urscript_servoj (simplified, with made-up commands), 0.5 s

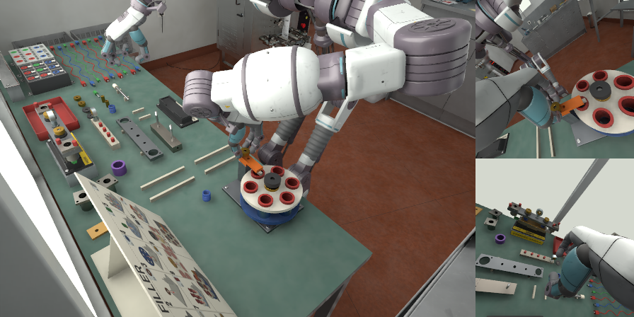R joints 119 58 -89 123 59 -87 80, 682 -220 243, 0 0 -100, 97 -26 0, 26, tips 24 26 134, 25 90 136, 9 54 93. L joints 127 48 -116 102 128 -95 -128, 565 239 133, -5 -3 -100, 100 7 -5, 18, tips 22 -38 153, 34 -78 154, 8 -75 153. Torso joints 472. Base. Camera 1019 753 710, -48 -57 -67, -78 62 3
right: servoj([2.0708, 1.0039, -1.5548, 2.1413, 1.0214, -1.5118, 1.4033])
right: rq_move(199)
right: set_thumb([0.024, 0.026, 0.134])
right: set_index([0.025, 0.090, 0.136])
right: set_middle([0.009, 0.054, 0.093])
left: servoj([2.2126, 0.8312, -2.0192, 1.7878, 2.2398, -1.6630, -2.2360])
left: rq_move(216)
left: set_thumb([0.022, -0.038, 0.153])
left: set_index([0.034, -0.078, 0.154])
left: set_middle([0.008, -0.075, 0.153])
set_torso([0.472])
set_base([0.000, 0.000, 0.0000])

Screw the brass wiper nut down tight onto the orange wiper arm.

right: servoj([2.0717, 1.0029, -1.5540, 2.1411, 1.0214, -1.5120, 1.4039])
right: set_index([0.025, 0.090, 0.135])
right: set_middle([0.009, 0.055, 0.092])
left: servoj([2.2484, 0.7128, -2.0586, 1.8985, 1.9538, -1.8526, -2.7151])
left: rq_move(248)
left: set_thumb([0.021, -0.049, 0.150])
left: set_index([0.033, -0.072, 0.153])
left: set_middle([0.009, -0.073, 0.153])
set_base([0.000, 0.000, 0.0001])
